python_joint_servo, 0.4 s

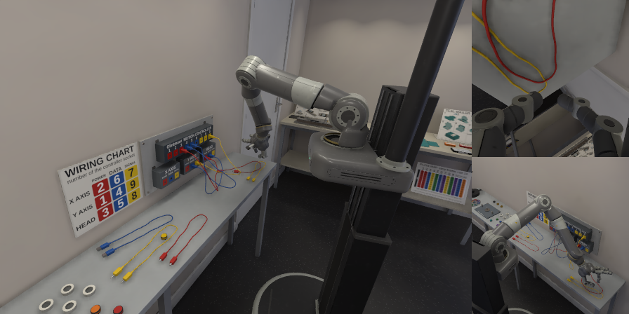R joints 11 72 -44 107 -36 -22 70, 417 -529 915, 12 -57 -81, 70 -53 47, 21, tips 0 -24 176, 30 122 159, 0 21 178, -30 125 157. Torso joints 948. Base. Camera 250 907 1523, 19 -89 -41, -97 -23 6
arm.servo_j([0.200, 1.255, -0.776, 1.860, -0.620, -0.377, 1.222])
arm.gripper.move(0.021)
arm.move_thumb(0.000, -0.024, 0.176)
arm.move_index(0.030, 0.122, 0.159)
arm.move_middle(0.000, 0.021, 0.178)
arm.move_ring(-0.030, 0.125, 0.157)
torso.move(0.948)
base.move(0.000, 0.000, 0.000)

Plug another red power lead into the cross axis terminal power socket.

arm.servo_j([0.361, 1.161, -0.536, 1.793, -0.342, -0.022, 0.828])
arm.move_index(0.030, 0.125, 0.156)
